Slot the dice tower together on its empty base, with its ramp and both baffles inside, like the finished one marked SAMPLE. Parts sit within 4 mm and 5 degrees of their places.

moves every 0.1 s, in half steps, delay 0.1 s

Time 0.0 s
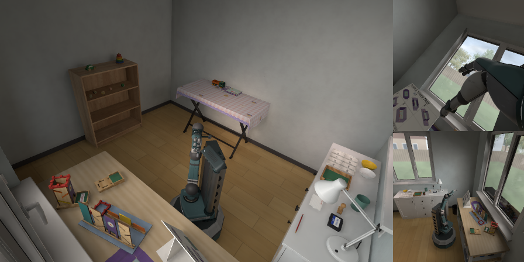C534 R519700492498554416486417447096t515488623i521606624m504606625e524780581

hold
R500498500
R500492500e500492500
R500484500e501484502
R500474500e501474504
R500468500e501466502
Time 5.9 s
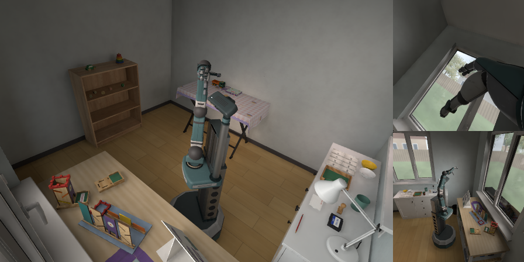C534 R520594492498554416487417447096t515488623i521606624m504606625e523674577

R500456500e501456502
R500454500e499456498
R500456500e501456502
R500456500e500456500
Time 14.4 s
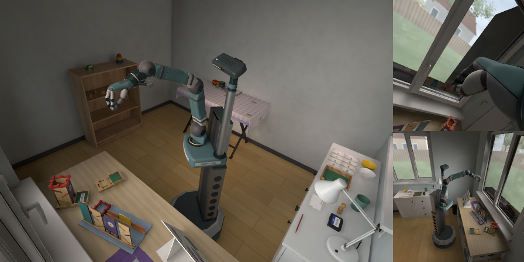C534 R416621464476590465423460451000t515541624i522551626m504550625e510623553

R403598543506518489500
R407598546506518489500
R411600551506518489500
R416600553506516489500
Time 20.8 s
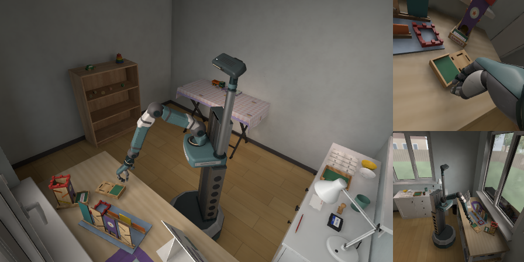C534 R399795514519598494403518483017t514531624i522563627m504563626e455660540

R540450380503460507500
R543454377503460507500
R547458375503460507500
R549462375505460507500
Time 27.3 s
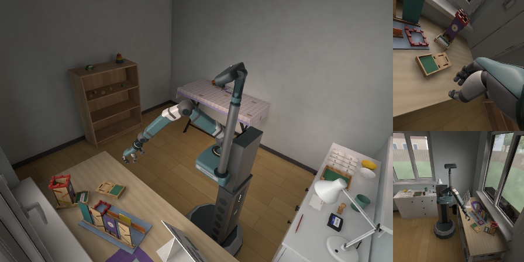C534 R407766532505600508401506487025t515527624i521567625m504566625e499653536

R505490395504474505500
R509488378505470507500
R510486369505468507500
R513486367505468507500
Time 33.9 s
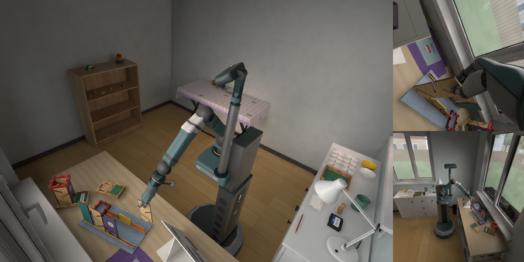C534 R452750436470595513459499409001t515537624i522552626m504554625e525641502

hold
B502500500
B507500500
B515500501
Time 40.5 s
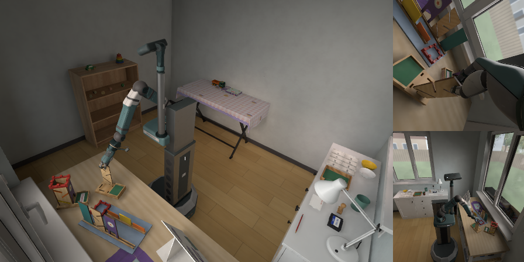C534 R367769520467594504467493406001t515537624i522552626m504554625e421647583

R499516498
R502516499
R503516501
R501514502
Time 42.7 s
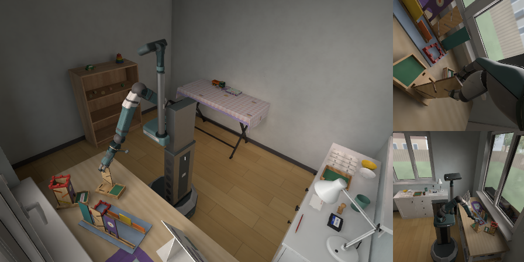C534 R366770519467594504467493406024t515527625i521566625m504566625e422646583

R442436467505504496500
R413458449505506496500
R403486440
R418500451500504500500
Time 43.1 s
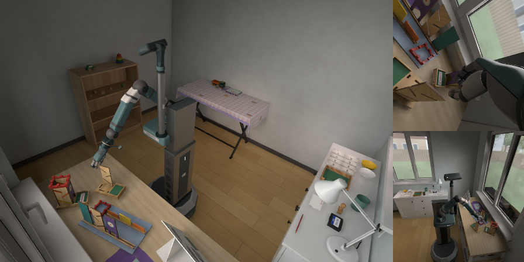C534 R353759512469595508464496407024t515527625i521566625m504566625e418650582

R442500467500504500500
R470498484
hold
hold
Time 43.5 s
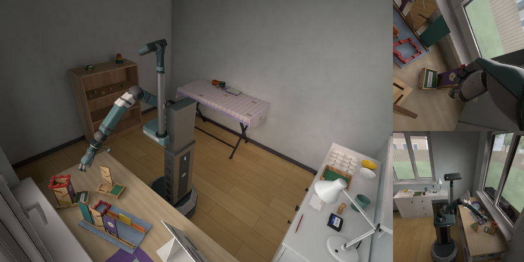C534 R343759505470595509463497407024t515527625i521566625m504566625e414655580

hold
hold
B495500500
B485500500
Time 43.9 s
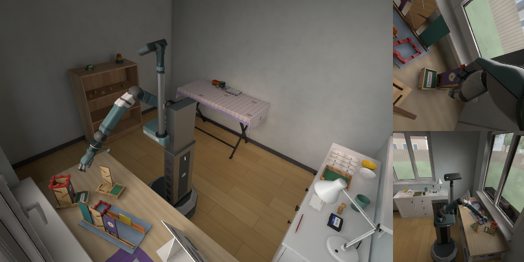C534 R343759505470595508463496407024t515527625i521566625m504566625e415655579

B473500500
B462500500
B452500500
B444500500
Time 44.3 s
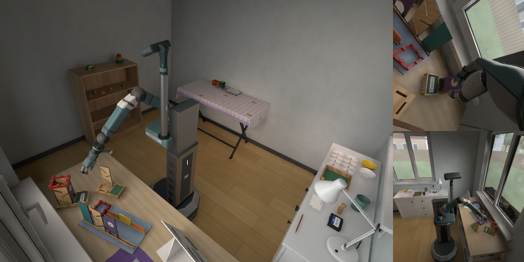C534 R352759498470595508463496407024t515527625i521566625m504566625e426655570

B438500500
B434500500
B431500500
B430500500
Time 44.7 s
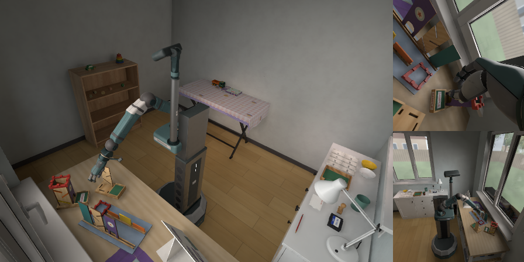C534 R372759481470595508463496407024t515527625i521566625m504566625e446655553

B430500500
B433500500
B438500500
B445500500
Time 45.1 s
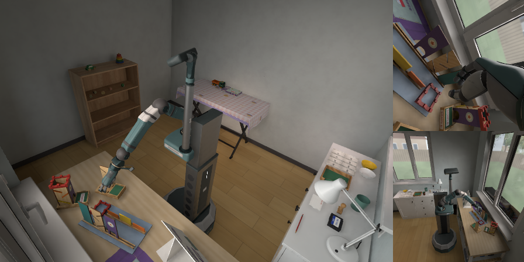C534 R394759462469595508463496407024t515527625i521566625m504566625e468655535

B453500500
B462500500
B473500500
B485500500
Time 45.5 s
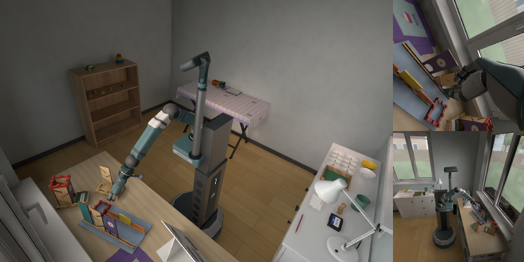C534 R408759451469595508463496407024t515527625i521566625m504566625e480655524

hold
hold
hold
hold
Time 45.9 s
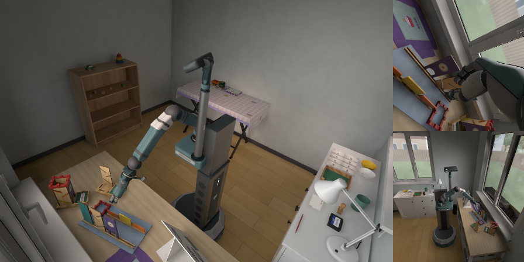C534 R410759449470595508463496407024t515527625i521566625m504566625e481655523

hold
hold
hold
R481496490
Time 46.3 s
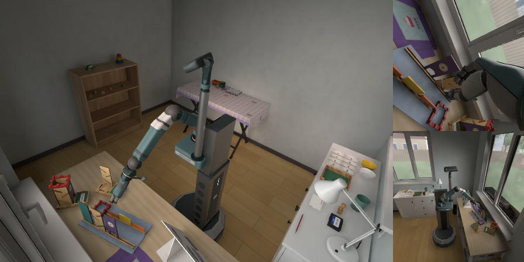C534 R410759449470595508463496407024t515527625i521566625m504566625e481655523

R458494476500502500500
R427490458501504497500
R407490447503506497500
R403494446503506497500
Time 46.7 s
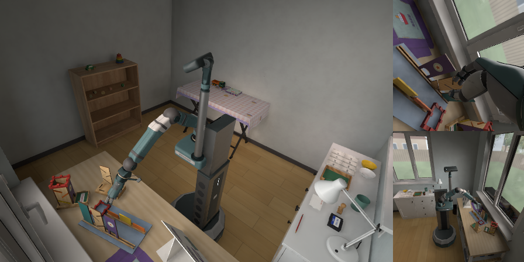C534 R399758443471595510461498408024t515527625i522566625m504566625e475666519

R410504452
R435518468500504500500
R468534485
R491530495
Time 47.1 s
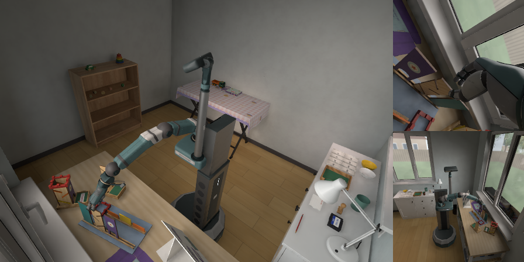C534 R384760435473596512458500409024t515527625i522566625m504566625e468686515

hold
hold
hold
R501516502
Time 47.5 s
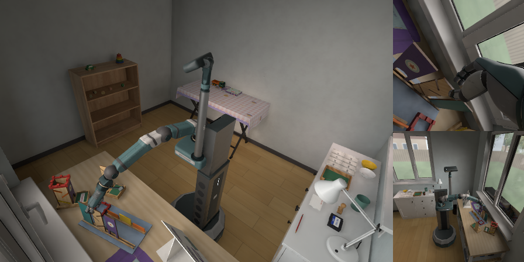C534 R383763434473596512458499409024t515527625i522566625m504566625e468688515

R501532502
R500538500
R499532498
R500518500
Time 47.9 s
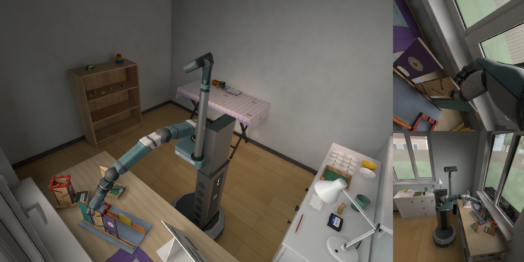C534 R383769434473596512458499409024t515527625i522566625m504566625e467692514

hold
R501500502
Rt500506499i500496500m500496500
Rt500506499
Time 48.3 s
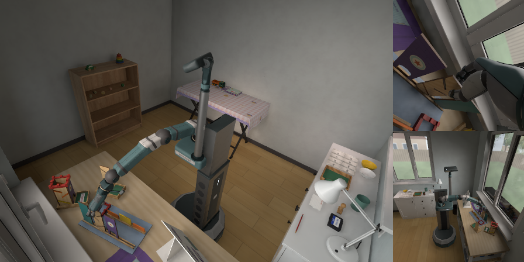C534 R383771434473595512458499409024t515527625i522566625m504566625e467692514

R500498500t500505500i500496500m500496500
Rt500503500i500495500m500496500
Rt499503500m500496500
Rt499504500i500495500m500496500
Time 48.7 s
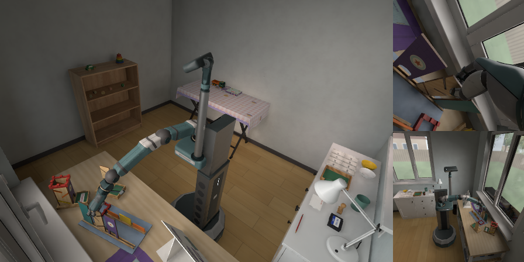C534 R383771434473595512458499409012t516533624i522560625m504561625e467692514

Ri500495500m500496500
Rt500504500i500495500m500496500
Rt500504500i500495500m500496500
Rt500499500i499500500m500496500
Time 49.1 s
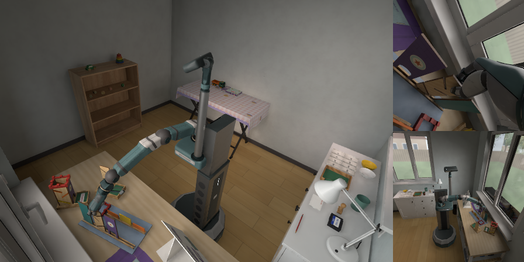C534 R383771434473595512458499409005t515536624i522556626m504557625e467692514

Rt500502499i499498499m499500500
Rt501508497i499495498m500499499
Rt502515495i499491497m500498498
Rt502517494i499489496m500496498
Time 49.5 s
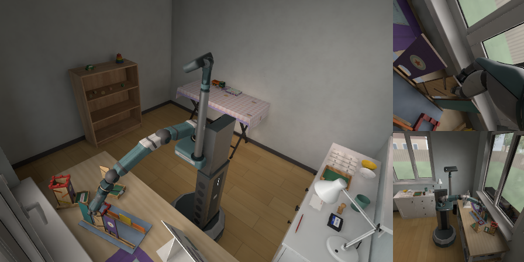C534 R383771434473595512458499409003t515537624i521554626m504555625e467692514

hold
Rt502515495
R500496500m501496498
R500486500
R500472500
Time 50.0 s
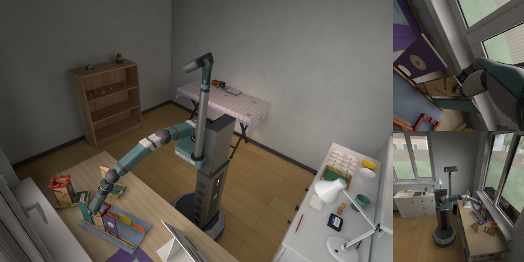C534 R383770434473595512458499409001t515538624i520554626m504555625e467692514

R501462502
R501460502
R500472500
hold
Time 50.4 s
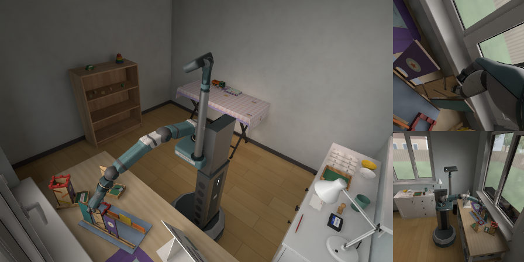C534 R383763434472595512458499409001t515538624i520554626m505555625e468687515

hold
hold
R504484511
R511466522
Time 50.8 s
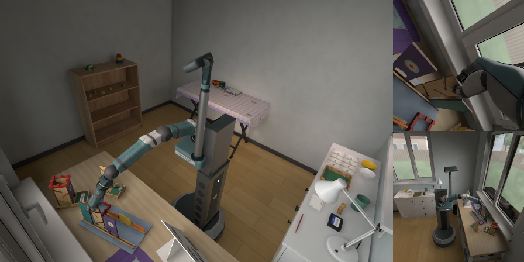C534 R383763434473595512458499409001t515538624i520554626m505555625e468686515

R523440530500502500500
R533422534
R539414534502500499500
R540418529502498499500t501514495
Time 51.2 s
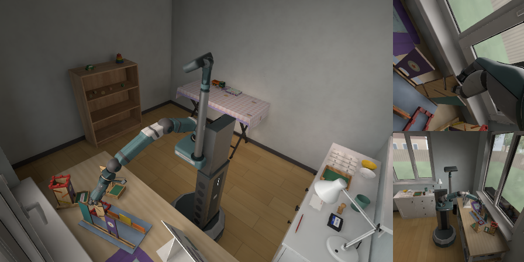C534 R388750440473595512457499410001t515538624i520554626m505555625e473667520

R531436522
R521456515
R510478509
hold
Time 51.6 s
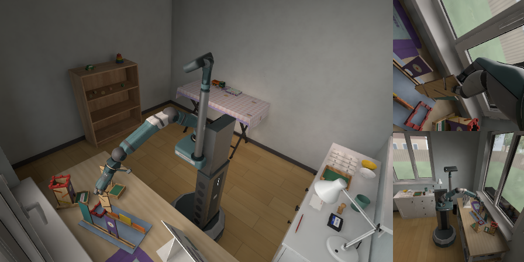C534 R394738445473595512458499409001t514538624i520554626m505555625e478658524

hold
hold
B503500500
B510500499
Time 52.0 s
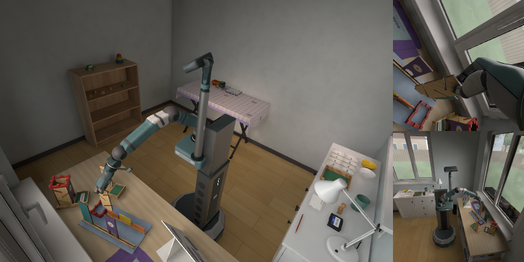C534 R394738445473595512458500409001t514538624i520554626m505555625e477658524

B522500497
B534500495
B544500494
B553500493
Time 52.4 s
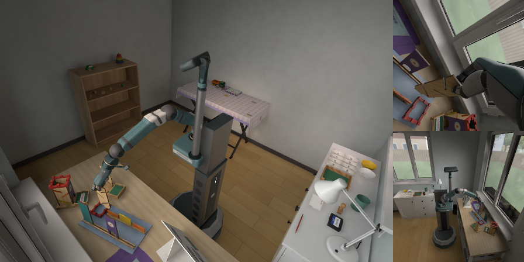C534 R385738453473595512457500410001t514538624i520554626m505555625e467658533

B560500492
B566499491
B569499491
B570499492
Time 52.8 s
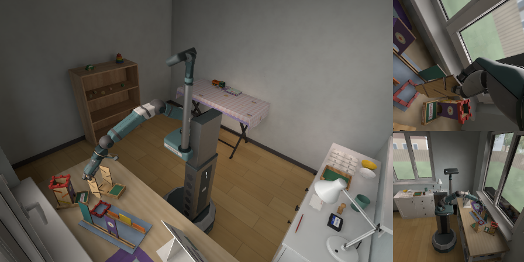C534 R363738473473595513455500411001t514538624i520554626m505555625e446658552

B568500493
B565500493
B560500493
B553499492
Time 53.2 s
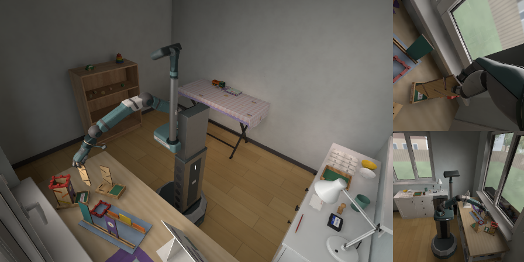C534 R341738495474595514453500411001t514538624i520554626m505555625e426658572

B544500493
B534500496
B523500498
B511500498
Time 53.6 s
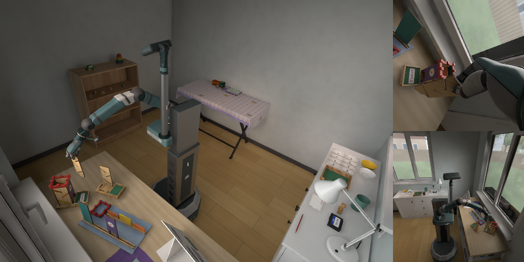C534 R326738509474596514452500412001t514538624i520554626m505555625e414658583

B503500502
B500500509
B502500517
B504500525
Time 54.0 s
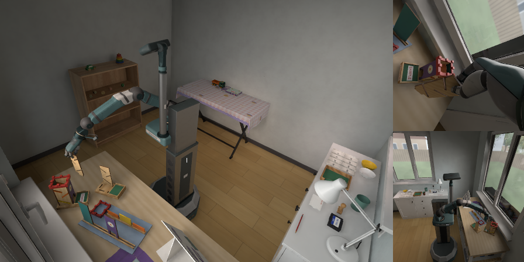C534 R327738508474595514453500412001t514538624i520554626m505555625e414658582

R500500500 B505500531
B505500538
R504498499 B506500545
R502498499 B508500552
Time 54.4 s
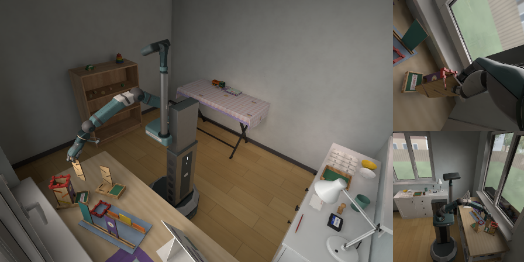C534 R336738496473596511462500408001t514538624i520554626m505555625e417658577

B509500557
B510500562
R502500499 B510500568
B511501573
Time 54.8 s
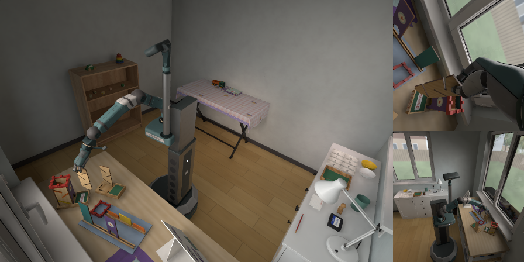C534 R356738476471596506478500403001t514538624i520554626m505555625e422658570

B511501577
B512501580
B513501583
R502498499 B513501585
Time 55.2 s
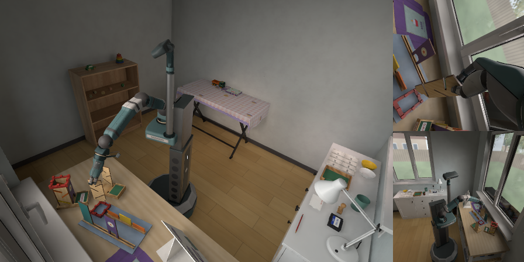C534 R387738455470596500500500400001t514538624i520554626m505555625e430658561

B513501587
B513501589
B514501590
B514501589
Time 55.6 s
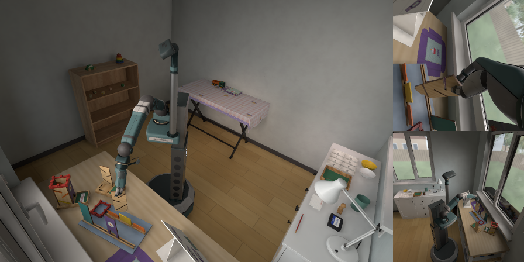C534 R426738440471596492525500403001t514538624i520554626m505555625e442658554

Rt500514495m500495498 B513501588
B513501587
B512501584
B512501582
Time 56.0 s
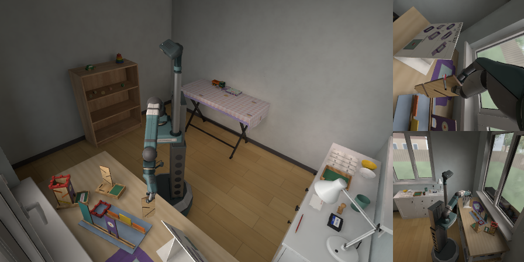C534 R468738436474596485548500412001t514538624i520554626m504555625e454658550

B512501578
B512501575
B511501570
B510501565
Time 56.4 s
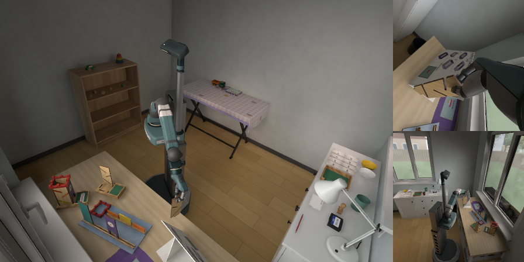C534 R504738441478596480567500425001t514538624i520554626m504555625e466658549

B509501560
R498500501 B508501554
B507501547
B506501541
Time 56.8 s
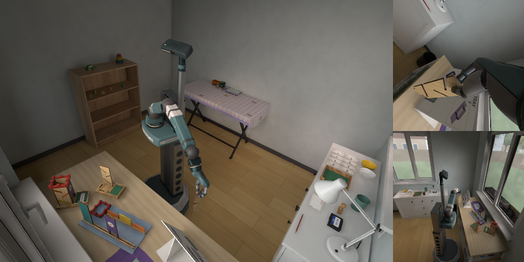C534 R531738451482596477578500438001t514538624i520554626m504555625e474658551

R498498501 B505500534
B504500527
B503500520
B502500513
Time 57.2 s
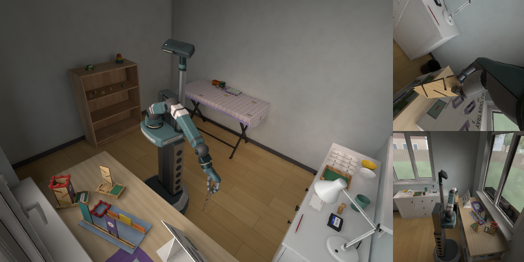C534 R543738457484595475583500445001t514538624i520554626m504555625e478658552

R497500499
hold
hold
hold
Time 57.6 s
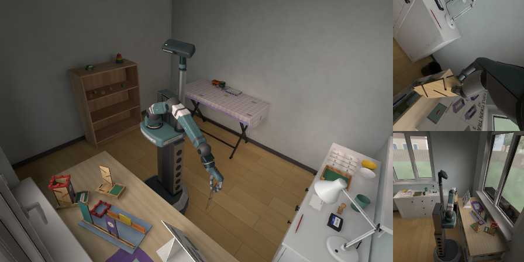C534 R546738458484595475584500446001t514538624i520554626m504555625e479658552

R483502496506510498500
R462504492513520495500
R435506488520534492500
R414508485526544490500
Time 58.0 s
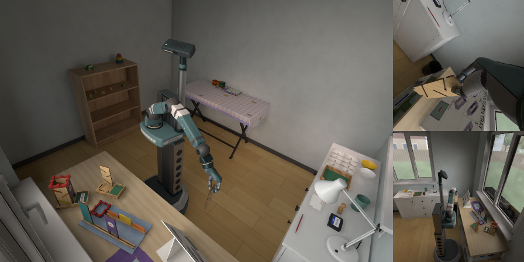C534 R541738458485597482579501439001t514538624i520554626m504555625e476657551

R401508484530554488500
R394510484532558487500
R393510485530560488500
R392508488528560489500t502513495
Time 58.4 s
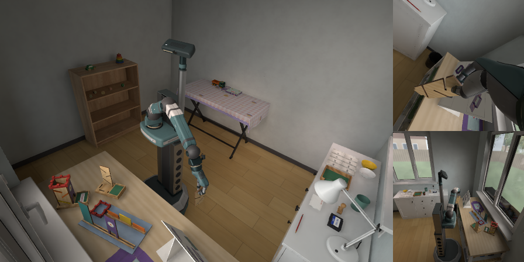C534 R521741455492599508550511414001t514538624i520554626m504555625e468655548

R391506492528560489500
R390508495526562490500
R389508497526562490500
R390506501524562490500
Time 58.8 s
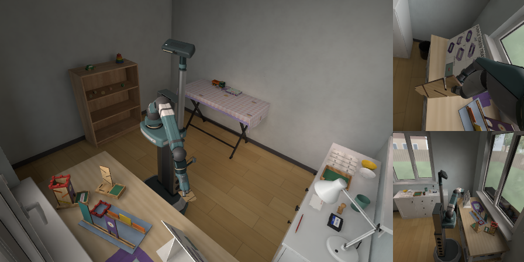C534 R503742455506597525516524404001t514538624i520554626m504555625e462654546

R390506505525562492500
R391506507523562493500
R392508509523564493500
R393506513521564494500
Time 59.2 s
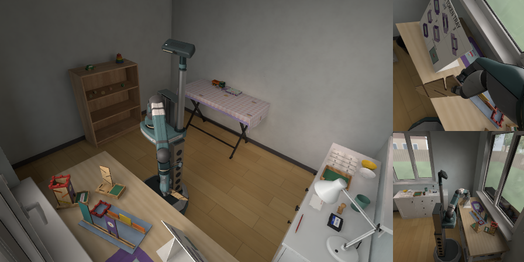C534 R479744456528589535471542414001t514538624i520554626m504555625e450652544

R395506517522564495500
R396506520522564495500
R398506524520564496500
R398506526521564498500
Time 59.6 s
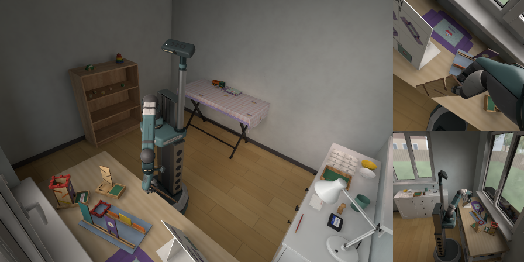C534 R458745459547583530439555443001t514538624i520554626m504555625e441650544

R400506530521564498500
R402508529522562500500
R405506532522564500500
R408506533520564503500
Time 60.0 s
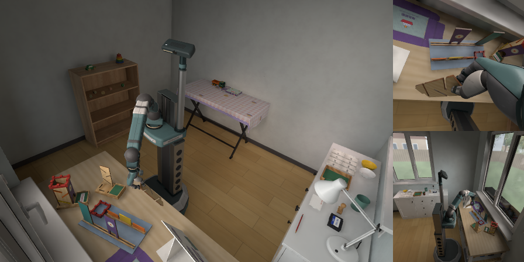C534 R440746464558579519423561479001t514538624i520554626m504555625e435650544

R409508537520564503500
R411510540523562504500
R411510542523562504500
R413510541524562506500
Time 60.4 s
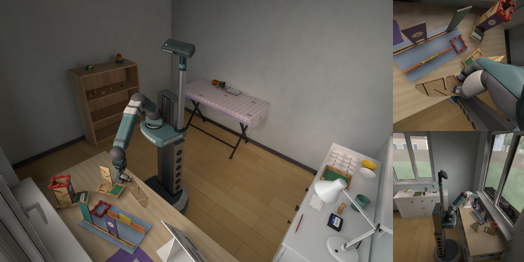C534 R419748472562579501425558530001t514538624i520554626m504555625e424651545

R416510543524562506500
R418512544525562507500
R420514547527562508500
R420514547527562508500
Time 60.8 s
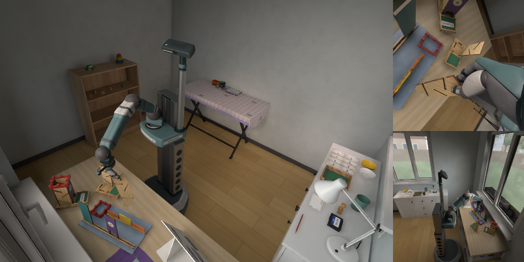C534 R400750480555582488445547570001t514538624i520554626m504555625e414654545

R423514548530560510500
R423516548530560510500
R423520550530560511500
R424522552532558511500
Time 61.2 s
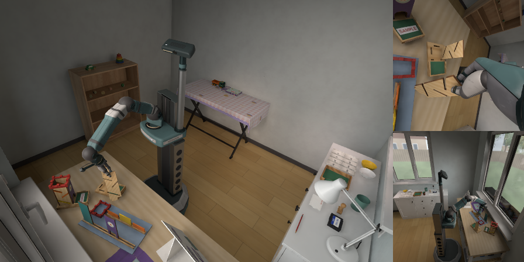C534 R385753489545588484475529592001t514538624i520554626m504555625e407659545

R424524552534556510500
R428526551534554510500
R440528544530546510500
R455532533523534508500
